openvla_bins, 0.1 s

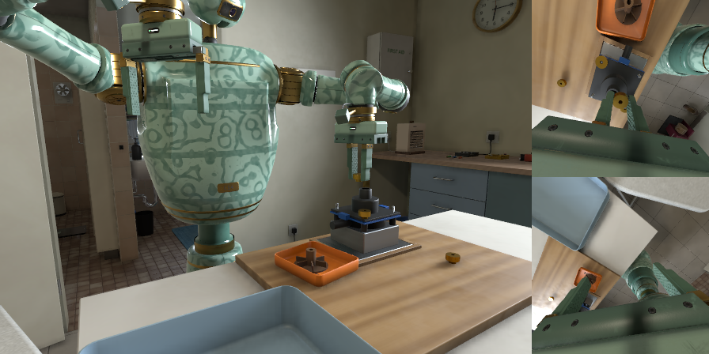R -155 -111 507, 2 99 16, -97 -2 23, 110. L 214 -5 745, 3 99 15, -59 -11 80, 24. Base. Camera 309, -2 -99 -17

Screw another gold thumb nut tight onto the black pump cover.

128 128 128 128 128 128 255 116 134 132 127 113 125 1 128 128 128
